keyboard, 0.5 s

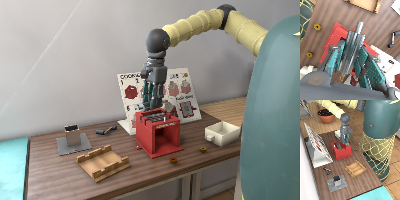R 6 266 815, -9 99 6, -65 -11 75, 34. Base. Camera 469, 0 30 95, 100 1 0

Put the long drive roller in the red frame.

> d27 f24 w17 i1 e13 x34
